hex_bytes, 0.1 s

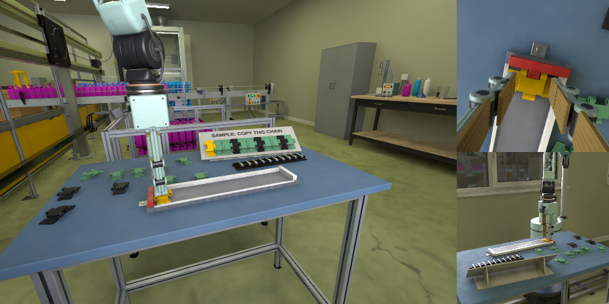R -203 262 549, 0 100 0, -40 0 92, 52. Camera 324, -1 31 95, 100 3 0

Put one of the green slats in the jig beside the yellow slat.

8338407B57F97FB839B3D
